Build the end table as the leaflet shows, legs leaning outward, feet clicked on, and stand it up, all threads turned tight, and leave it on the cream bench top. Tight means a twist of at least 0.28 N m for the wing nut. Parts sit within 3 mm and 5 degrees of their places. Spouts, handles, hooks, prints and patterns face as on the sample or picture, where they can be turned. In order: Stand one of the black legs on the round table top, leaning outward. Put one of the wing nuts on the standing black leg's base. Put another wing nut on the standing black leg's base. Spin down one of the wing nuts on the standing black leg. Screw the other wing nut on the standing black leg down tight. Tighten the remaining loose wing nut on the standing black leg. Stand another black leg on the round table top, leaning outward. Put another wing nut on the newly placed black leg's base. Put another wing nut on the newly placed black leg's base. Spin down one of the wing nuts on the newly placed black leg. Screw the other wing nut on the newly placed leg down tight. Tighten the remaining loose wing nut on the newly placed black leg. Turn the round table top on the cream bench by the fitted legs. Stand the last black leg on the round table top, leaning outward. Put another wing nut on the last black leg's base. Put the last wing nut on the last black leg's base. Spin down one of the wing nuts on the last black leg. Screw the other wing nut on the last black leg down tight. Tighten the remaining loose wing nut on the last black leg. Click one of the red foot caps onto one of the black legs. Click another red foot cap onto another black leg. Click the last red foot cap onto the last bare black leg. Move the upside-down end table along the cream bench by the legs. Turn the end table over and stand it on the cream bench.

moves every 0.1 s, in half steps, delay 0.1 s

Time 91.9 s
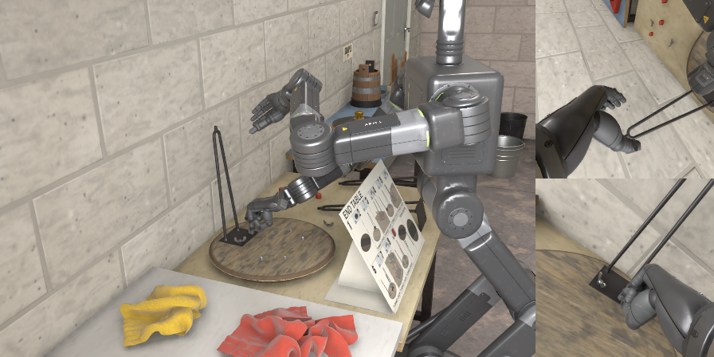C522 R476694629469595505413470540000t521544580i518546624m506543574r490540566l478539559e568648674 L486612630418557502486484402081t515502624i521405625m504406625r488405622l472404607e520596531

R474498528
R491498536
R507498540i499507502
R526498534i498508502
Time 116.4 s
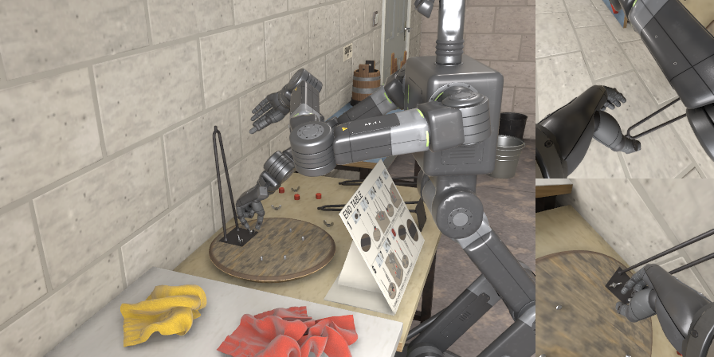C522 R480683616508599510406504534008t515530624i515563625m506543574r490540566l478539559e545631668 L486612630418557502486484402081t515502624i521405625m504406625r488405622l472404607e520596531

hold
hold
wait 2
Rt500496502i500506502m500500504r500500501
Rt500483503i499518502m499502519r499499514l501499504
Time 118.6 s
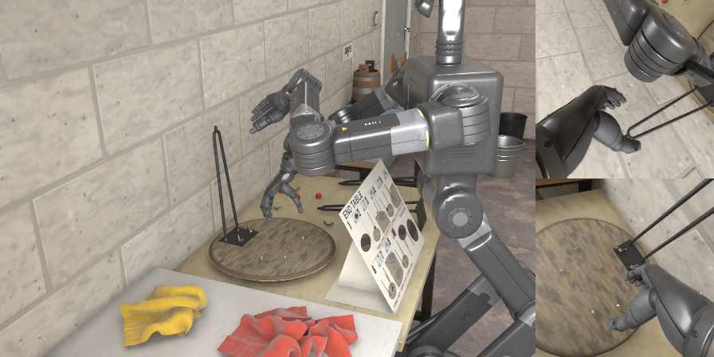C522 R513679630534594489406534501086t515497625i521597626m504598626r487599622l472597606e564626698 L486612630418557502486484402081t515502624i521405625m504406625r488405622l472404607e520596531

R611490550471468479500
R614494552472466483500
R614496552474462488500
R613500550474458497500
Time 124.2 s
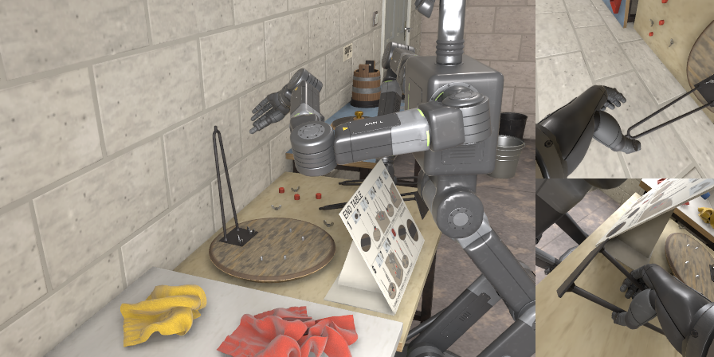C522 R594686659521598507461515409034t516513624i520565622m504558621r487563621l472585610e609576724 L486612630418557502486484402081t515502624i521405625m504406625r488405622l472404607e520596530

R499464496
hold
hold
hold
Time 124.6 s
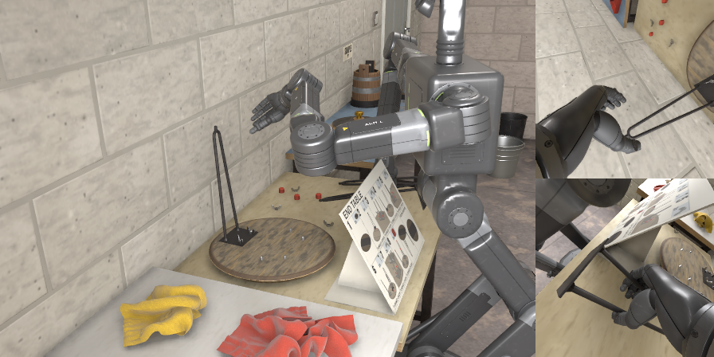C522 R594683659520598507461515409034t516513624i521566623m504558621r487563621l472585610e610573724 L486612630418557502486484402081t515502624i521405625m504406625r488405622l472404607e520596530

R485488504503500510500 L503482482
R469484508507500519500 L507464465501502498500
R450480514510500530500 L508442446503504497500
R442478514512500536500 L511434435503506497500
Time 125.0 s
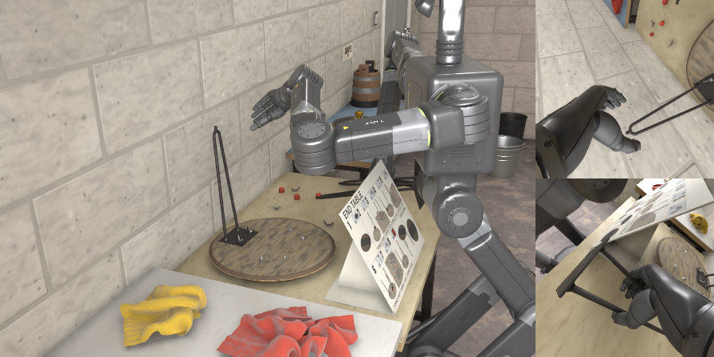C522 R589682661511599510460514410034t516513624i521566623m504558621r487563621l472585610e612571723 L487606626419558504485485402081t515502624i521405625m504406625r488405622l472404607e520593525

R432474519515500539500 L513422428501506498500
R429474520516500541500 L515420425501504496500
R423472521515500541500 L514416423503504495500
R420472520516500543500 L514418422503504495500t500496500i500503500m500503500r500502500l500499500
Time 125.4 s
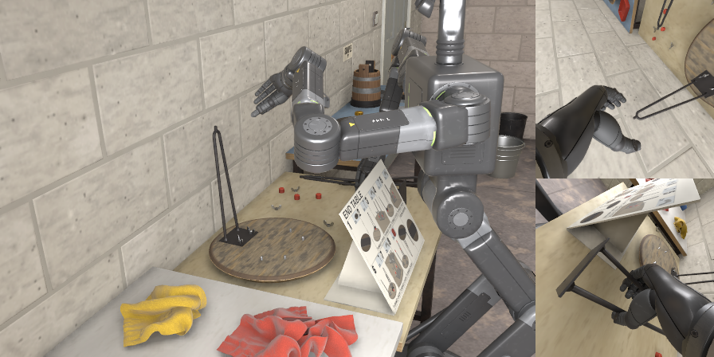C522 R575678665487597519456511411034t516513624i522566623m504558621r488563621l472585610e618572723 L490592612420560507481487403081t515502624i521405625m504406625r488405622l472404607e521586514

R416468519518502543500 L512416422503506495500t500492501i499504501m500502500r500503500l500502501
R414466518518502543500 L512418424501506496500t500497500i500503500m500502500r500501500l500499500
R410464519520502542500t500536492i499483496 L512418424503506495500i500501500r500502500l500502501
R406462520520502542500e501530502 L513422428
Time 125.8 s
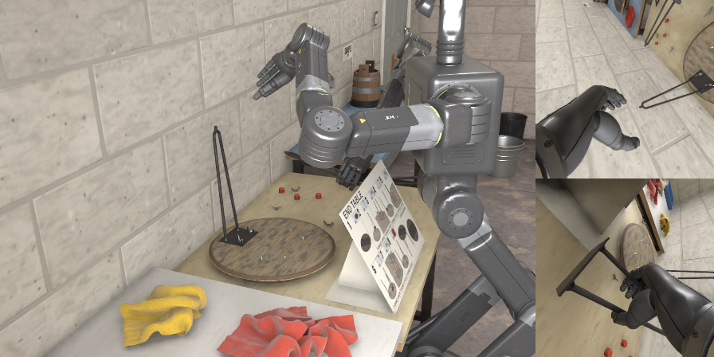C522 R555673670460586531452509413034t517513624i521566623m504558621r488563621l472585610e621576723 L493574596423562512476490403074t515497624i521409625m504408625r488407622l472405607e524580503

R401458517521504540500e485532506 L512432437501504498500
R398456515521504540500 L509446450501504498500
R394452515523504537500 L504468468
R394450513522506533500
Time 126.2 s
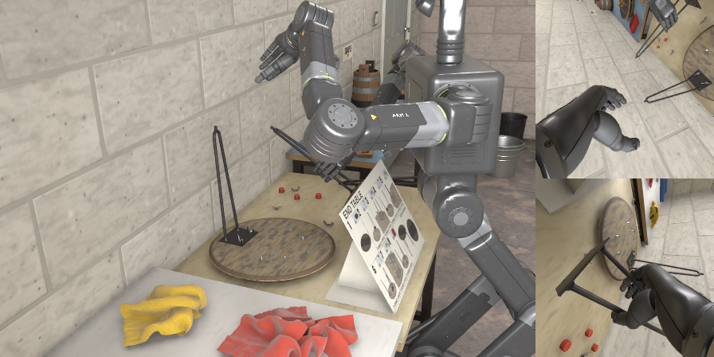C522 R537666673444571542448508415034t517513624i521566623m504558621r488563621l472585610e615583724 L494566588423563515474491404074t515498624i521409625m504408625r488408622l472406607e527575496

R392444509521506532500t498536492
R393442504522508529500 L501498498
R395440496522508527500
R399438486522508527500
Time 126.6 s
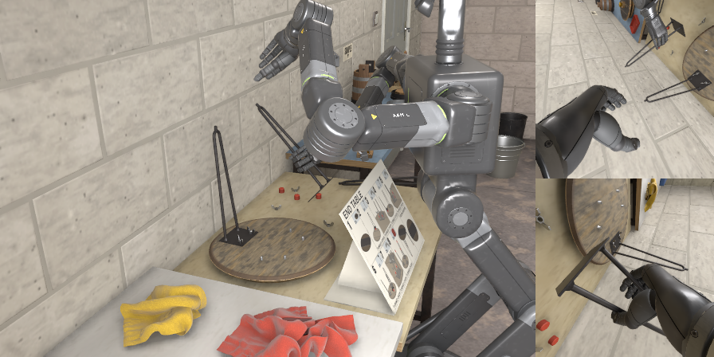C522 R514655675434551555441510420034t517513624i522566623m504558621r488563621l472585610e601587724 L494565588424563514474491404074t515498624i521409625m504408625r488408622l472406607e527575496

R401434473520506528500
R408432459518506528500
R416430442518504528500e390516470
R425432429518504526500
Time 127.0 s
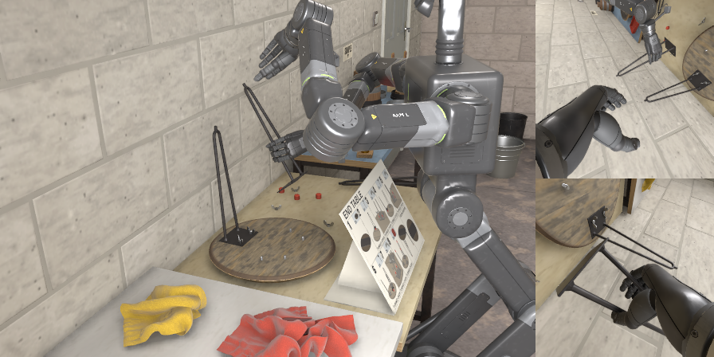C522 R498644669429534562437509423034t517513624i522566623m504558621r488563621l472585610e582591720 L494566588424563514474491404074t515498624i521409625m504408625r488408622l472406607e527575496

R434432419515502525500
R444436410513500525500
R455436403511498524500
R464440398510498522500e401512428
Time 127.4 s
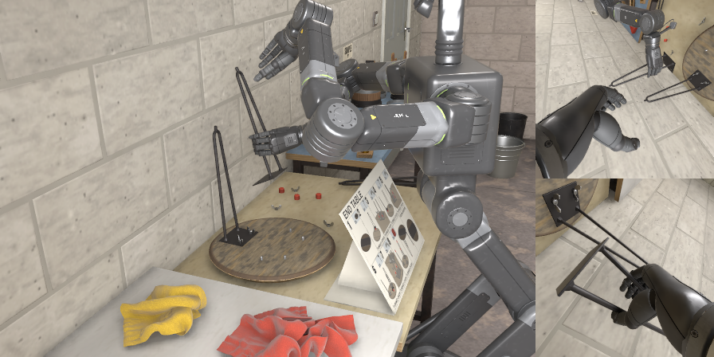C522 R484631651425515564436505424034t517513624i522566623m504558621r488563621l472585610e561595710 L494566588424563514474491404074t515498624i521409625m504408625r488408622l472406607e527575496

R469442394510498520500e406508422 L503498497
R470442392510498520500t497536492i499484496e411508417
R472442391510496520500e422510412
R473444393510496520500e428500410
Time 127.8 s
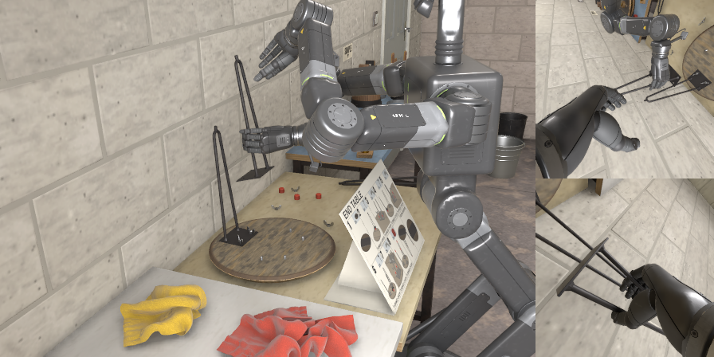C522 R478621631423501564436502423034t516513624i522566623m504558621r488563621l472585610e544597695 L494566588424563514474491404074t515498624i521409625m504408625r488408622l472406607e527575497

R472444391508496521500e433496406
R472444391508496521500e441496404
R473444393507496519500e449492406
R471444396509496518500e457492404
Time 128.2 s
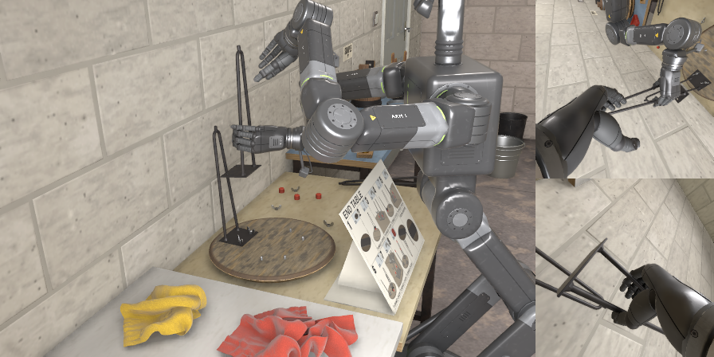C522 R472611610423487562438497422034t516513624i522566623m504558621r488562620l472585610e532596676 L494566588424563514474491404074t515498624i521409625m504408625r488408622l472406607e527575497

R475450409509496516500e467488416
R481458424506496513500e477492430
R487466445503498510500e484490448
R492476463502498506500e490492463
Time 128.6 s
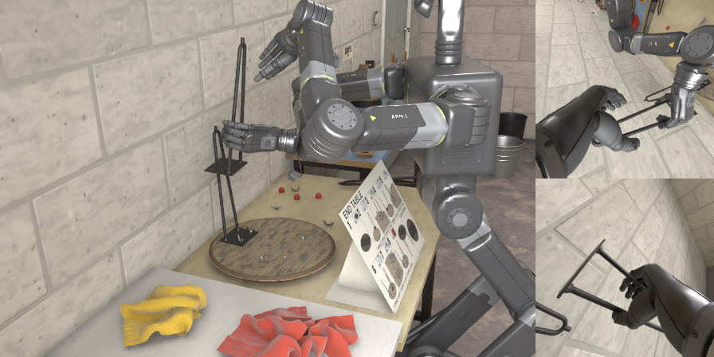C522 R468604596424477560439495421034t515513624i522566623m504558621r488561620l472586610e527595662 L494566588424563514474491404074t515498624i521409625m504408625r488408622l472406607e527575496

R495484483501498504500
Rr501498500l501499500
hold
hold
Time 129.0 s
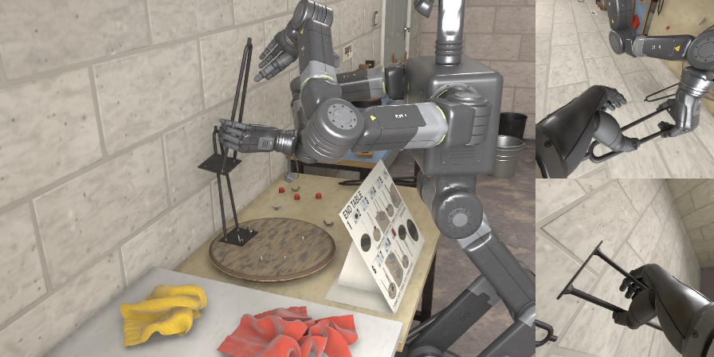C522 R468603595423476559440495420033t514514624i522566623m504558621r488561620l473585609e526594660 L494566588424563514474491404074t515498624i521409625m504408625r488408622l472406607e527575496

hold
hold
R505492503 L505498503
R505492505
R505492505498500499500
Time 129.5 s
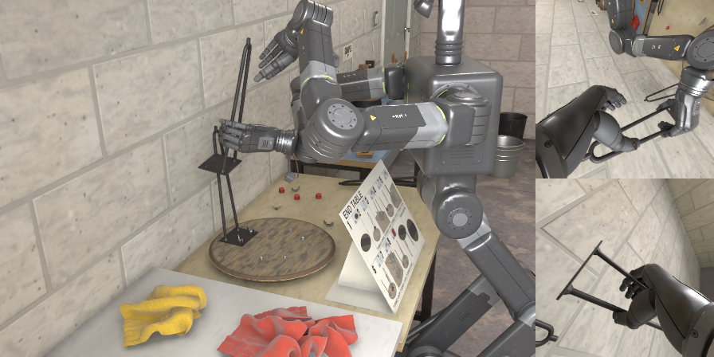C522 R468603595423476559440495420033t514514624i522566623m504558621r488561621l473586609e526594660 L494566588424563514474491404074t515498624i521409625m504408625r488408622l472406607e527575497

Rt501535492i498485497r500499500l499499500
hold
hold
Ri499483496r500498499l500498500 L494508502503500503500
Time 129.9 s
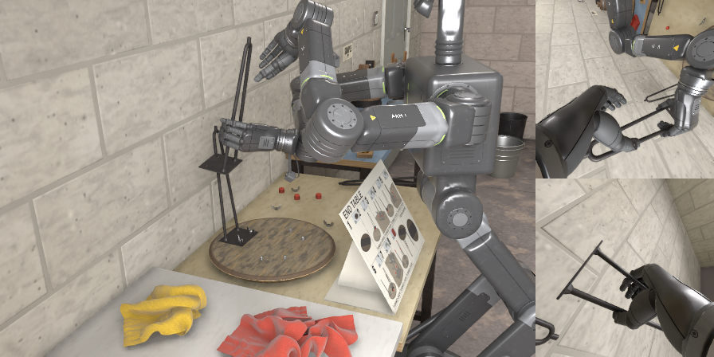C522 R468603595423476559440495420033t515514623i522567624m504558621r488562621l472585609e527594660 L494566588424563514474491404074t515498624i521409625m504408625r488408622l472406607e527575497

L486522502505500505500
L476538502507498509500
Rr500497499l500498500 L471544502509498510500
L468550503509500512500
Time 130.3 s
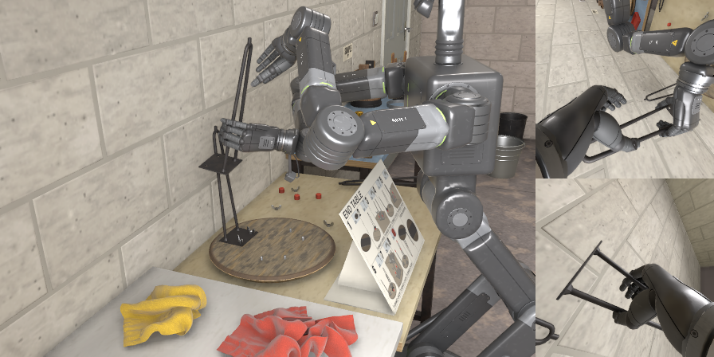C522 R468603595423476559440495420033t515514623i522566623m504558621r488561620l473584609e527594660 L490571588421560516475493403074t515498624i521409625m504408625r488408622l472406607e528582494

L465552501509500512500
L461548502509500512500
L460542507507500509500
Rt502535492r500498500l500498500 L459534509
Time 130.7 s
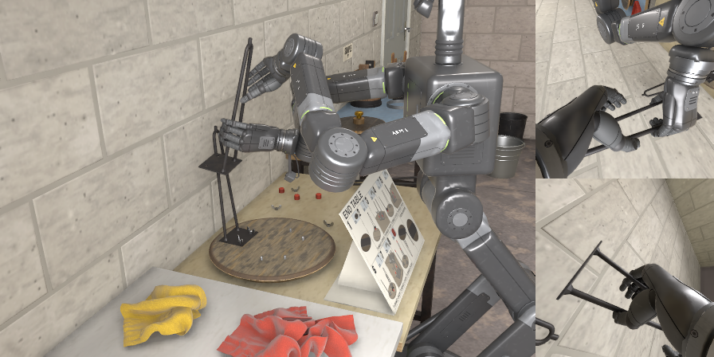C522 R468603595423476559440495420033t515514623i522566623m504558621r488560620l473583609e527594660 L482581589417552520476498403074t515498624i521409625m504408625r488408622l472406607e530592492

L463526510t500496500i500502500m500503500r500502500l500503501
L472518510t500491500i500508500m500508500r500507500l500508502
Rr500500501l499498500 L481512507t500487500i500512500m500512500r500511500l500510501
L491504505t500488500i500512500m500512500r500511500l500513500
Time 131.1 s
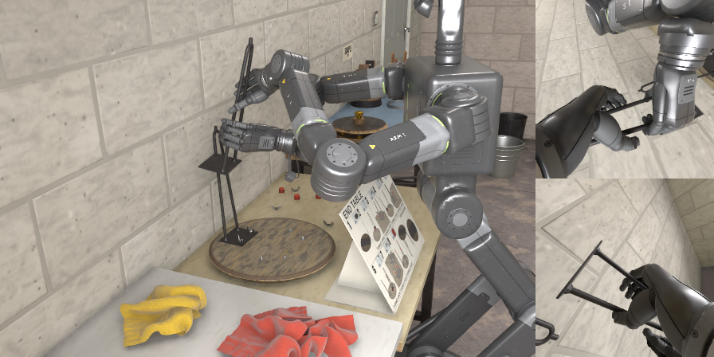C522 R468603595423476559440495420033t516514624i522566623m504558621r488561621l473581609e527594660 L475586590417552520475498403058t515489624i521417626m504416625r488415622l472414609e529594494

Lt500489500i500512500m500512500r500512500l500511500
Rr500500499l500498500 Lt500503500i500512500m500512500r500512500l500512500
Li500499500m500512500r500513500l500512500
Rr500498499 Lm500512500r500513499l500512500
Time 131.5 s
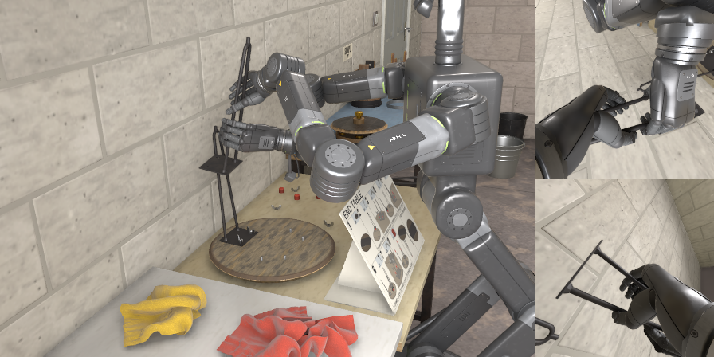C522 R468603595423476559440495420033t516514624i522566623m504558621r488562621l473580609e527594660 L474586590417552520475498403044t515488624i521426626m504432625r488431622l472430609e529595494

Rr500494499l500498500 Lt500492500i500506499m500500499r500504499l501502500
Lt501474496i499518497m500502498l501499500
Rr500499500 Lt503459488i499526493m500505496r500499500l500498500
Rr500503501l500498500 Lt503463489i499523494
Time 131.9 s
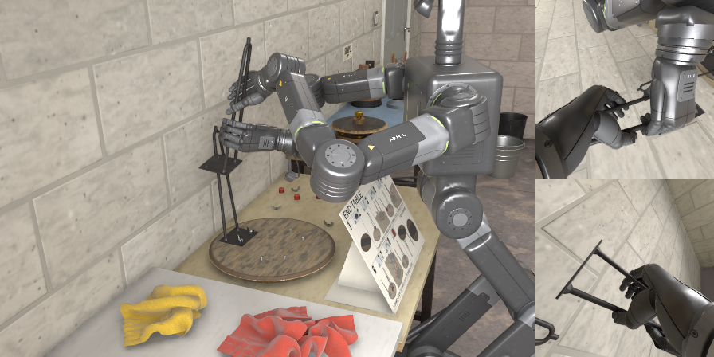C522 R468603595423476560440495420033t516514624i522566623m504558621r488560621l473579609e527594660 L474586590416551520476498403034t515482624i520428625m504438623r488435621l473433609e529595494

L505498503502500499500t504462487i500525493m500505498l500503499
Rr500499500 Lt505462487i500525493l501504499
Rr500496499l500498501
Ll500501500
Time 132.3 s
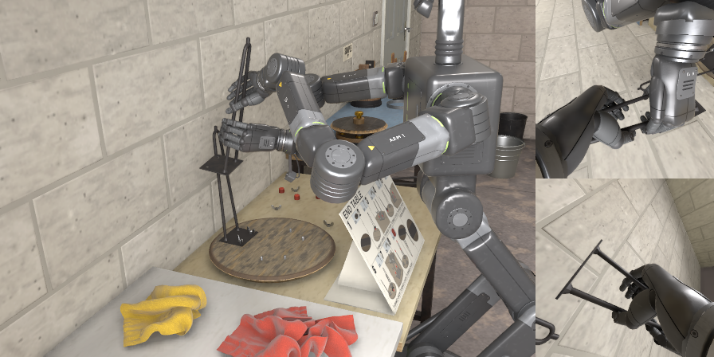C522 R468603595423476559440495420033t516514624i522566623m504558621r488562621l473579609e527594660 L474586590416551520476498403029t515480624i520428625m504443621r488436621l473436608e529595494

Rr500499500
Rr500501500l500499500 Ll500499501
hold
Ri498484497r500499499
Rr501496499
R502494501
hold
Ri498482495r500501500
hold
R502496501500500500500t500531494i499485497r499500500
Rt500513499i500495500r500499500l500499500
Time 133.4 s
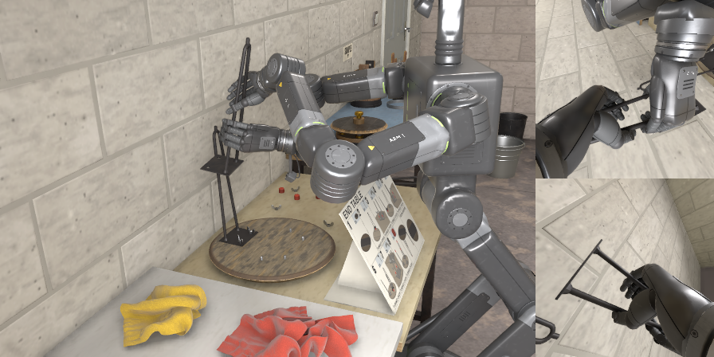C522 R468603595423476559440495420033t516514624i520566623m504558621r488562621l473580609e527594660 L474586590416551519476498403029t516480624i520428625m504443621r488436621l472435609e529595494

R500494500t500499500i501501501l500501500 Lt503463487
Ri500501500m500501500r501500500
Rt499501500i500502500m500503500r500502500l500502500
Rt499501500i500503500r500503500l500503500
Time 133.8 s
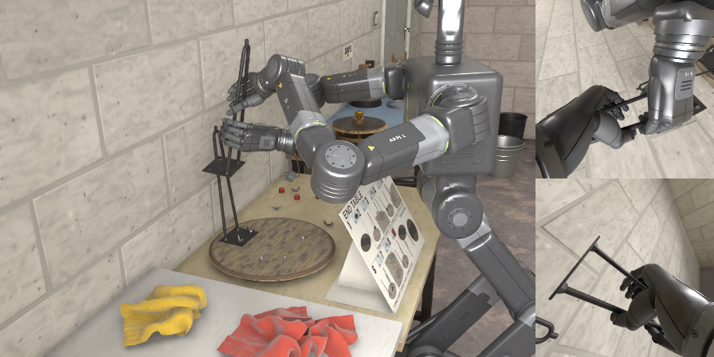C522 R468602595423476559440495420041t517508624i521569624m504559621r489562621l473581609e527594660 L473587590416551519477497403026t518478623i520433624m504443621r488436621l473435609e529595494

Rt500499500i500505500m500506501r500506500l500505500 Lt500464487i500519495l500501499
Rt499494501i500514501m500518503r500515501l499509500
Rt498488500i500523500m500522503r500523501l499510498
Rt498483499i500521500m500524503r499526500l499511496 Lt499465487i500515496l500503500
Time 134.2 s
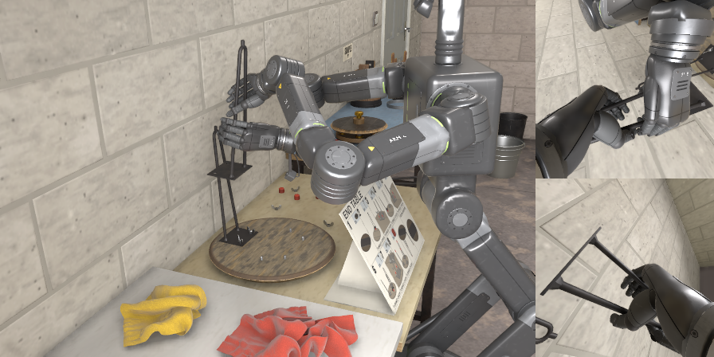C522 R468602595423476559440495420066t515500624i521585625m504577624r488578622l472593608e527594661 L473588590416551519477497403023t518477623i520436623m504443621r488436621l473435608e529595494

Rt499484497i500514500m500521501r499519500l500510495
Rt500490497m500514500r499512500l500510495
Rt501498499r500505500l499504498
Rt501503500l499500500 Lt498467488l499500500
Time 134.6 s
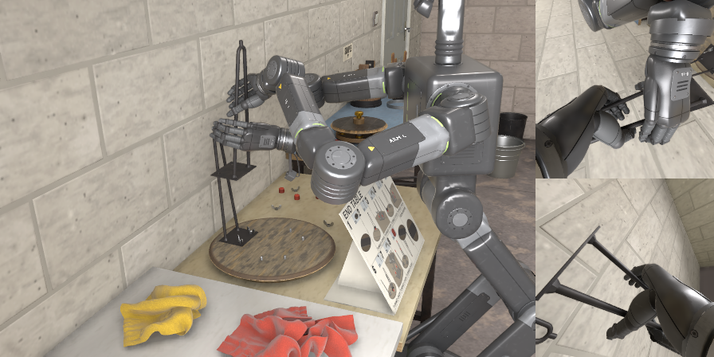C522 R468602595423476559440495420096t514483621i521599625m504597625r487598622l473600604e526594660 L473588590416551519477497403022t518476623i520436623m504443621r488436621l473437609e529595494

Rt501506502m500501500
Rt501507502
Rt502509503
Rt502508502
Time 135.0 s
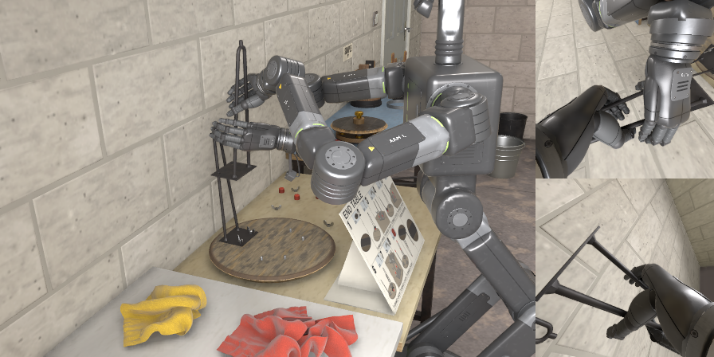C522 R468602595423476560440495420095t515489622i521599625m504598625r488599622l473598606e526594660 L473588590416551519477497403022t517476623i520436623m504443621r488436621l473436609e529596494

hold
Rt501503501
R502504499 Lt497467488l501502500
L512484505
hold
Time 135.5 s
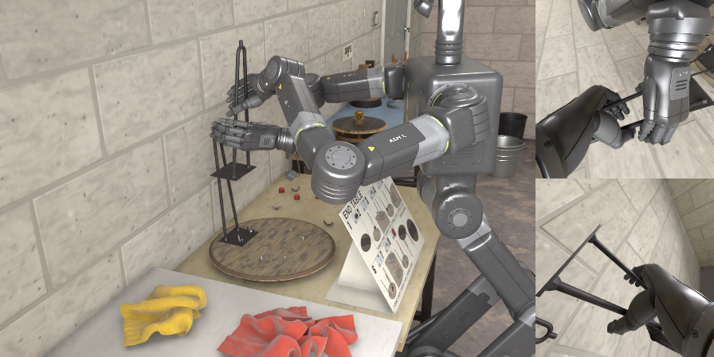C522 R469602595423476559440495420092t516492623i521599625m504598625r488599622l473598606e526594660 L473588590416551519477497403022t516476623i520436623m504443621r488436621l474436609e529595494

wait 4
R510506497 Li500513497l499501500
R520510490
R535514478
R546518471 Li500509497
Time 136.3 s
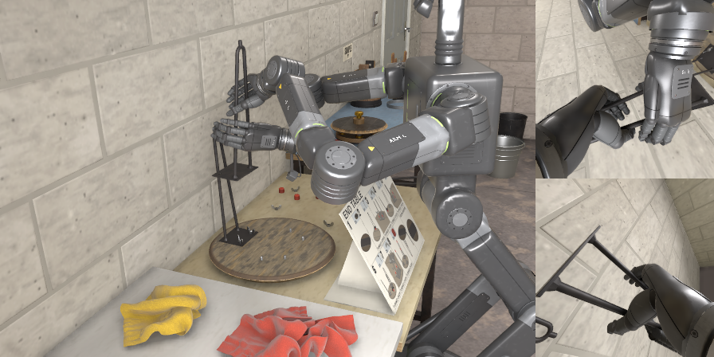C522 R471602594423476559440495420092t515492623i521599625m504598625r488599622l473598606e526595659 L473588590416551519476497403019t516476623i520440623m504443621r488436621l473436609e529595494

R560524477e502536479 Lt498468488i500505498l499502500
R570526497e514562496 Li500503500
R556520539e523562539 L524486498503508497500t502470488i500508499m500507499r500502500l499506499
R532512578 L541490489501516498500t503479492i500511498m500509499r500507500l500507498
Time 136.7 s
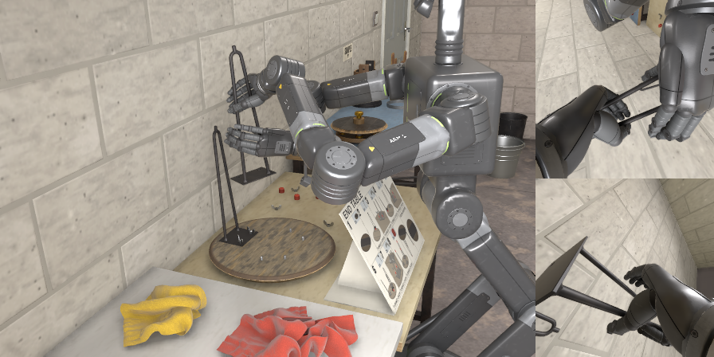C522 R482606592423476559440495420090t516494624i521599625m504598625r488599622l473598606e528604659 L475586590416551521475498403000t513450615i521444622m504443621r488437621l472439609e530595493

R513504602t499499500 L555500474497524497500t506488495i499517494m501510499r500510500l500501500
R506504606t499499501 L564508468495532497500t506487494i499516494m501511498r500510500l500499501
R506502604t499500500e540484601 L569514463493538498500t502516508i500493503m500497502r500502500
R504500576t500502500e532484572 L552512471496530499500t501511507i498496503m500502501r500503500l500503501
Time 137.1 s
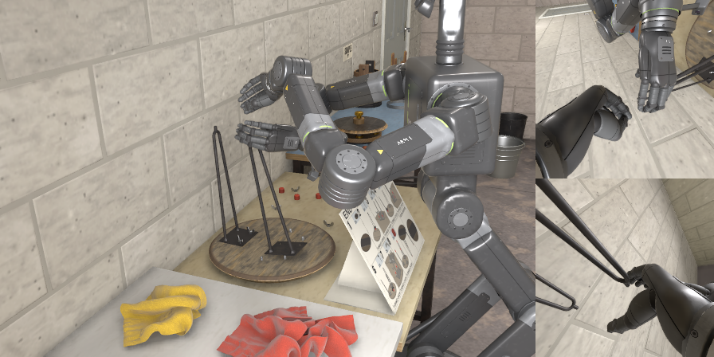C522 R484607612423476559440495420091t515493624i521599625m504598625r488599622l473598606e535603678 L486588585422552535457495410000t515452618i525450623m504447624r488447622l472441609e535597485

R504498536t500502500 L529506486t500509506i496498502m500503501l500504500
Lt500500502l500505500
Ri500498500 Lt500497501i500504500l500504500
Lt500496500
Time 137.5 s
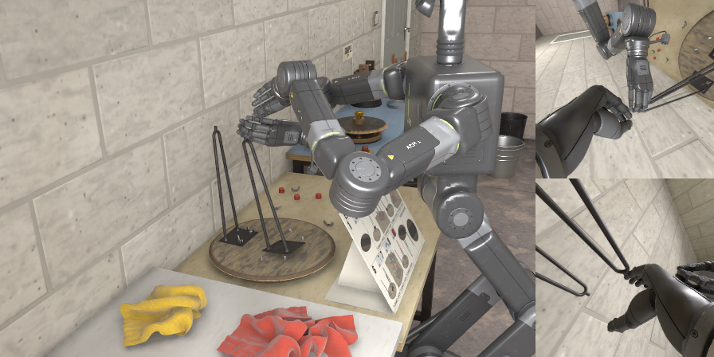C522 R484607616423476559440495420089t515495624i521600625m504598625r488599622l472598606e537602683 L490589583425553540451495413000t515461624i521448625m504450625r488449622l472446609e537597482

Lt502487495i499506497m500503498l500501500
R502498501500500500500i501499501 L509496489t501492497i499501499m500499500r500496501l499496501
L520492468t500514502i501483503m500486503r499485503l496484503
Ri501499501 L532492442501498496500t500538502i501464502m499461502r499465502l497466500
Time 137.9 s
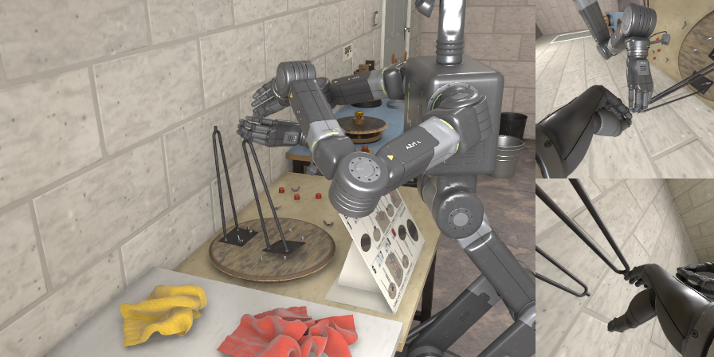C522 R484607616423476559440495420089t515495624i520599625m504598625r488599622l472598606e537602683 L491588581425553540451495413000t515459624i521444626m504446626r487443623l471441611e539597480

L538494421501494487500t500544501i500461500m500459500r501465500l501465497
L538502419500490477500i499473497l503476495
Ri501498500 L528512434500486469500m501488498r501488498l502488496
L514520461501484465500r500493498l501495498
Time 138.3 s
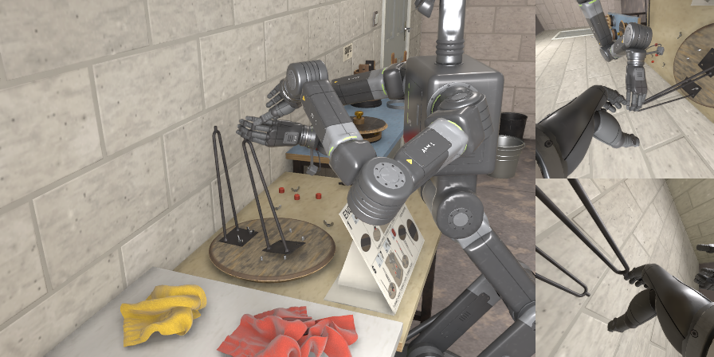C522 R484607616423476559440495420089t515495624i521599626m504598625r488599622l472598606e537602683 L498589566430562536455501410082t514502625i521405626m504405626r488408623l471405607e549596470

L503524481502484462500
Ri501499500 L496528495502484460500
L492530502501484458500
L489530507500482461500
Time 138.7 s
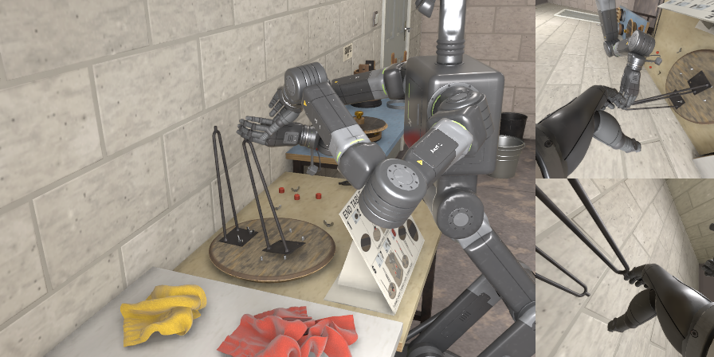C522 R484607616423476559440495420088t515495624i521598625m504598625r488599622l472598606e537602683 L498595563443576531465511407084t514503625i521404625m504404626r488403622l472403606e549597470

L487530512500482463500
L486530516500482463500
L484532517502484462500e479500520
L482532519502484460500
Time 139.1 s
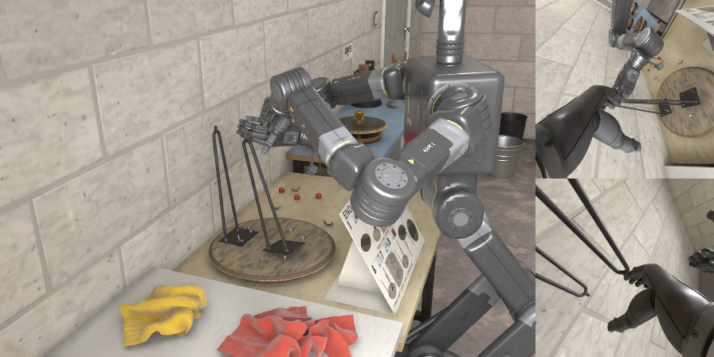C522 R484607616423476559440495420088t515495624i521598625m504598625r488599622l472598606e537602683 L496601565461588525480519404085t514503625i521404625m504404626r488403622l472403606e545597474

L481534522502482460500
Ri502500501 L482534524500482463500
L482536524500484463500
L479534522502484462500
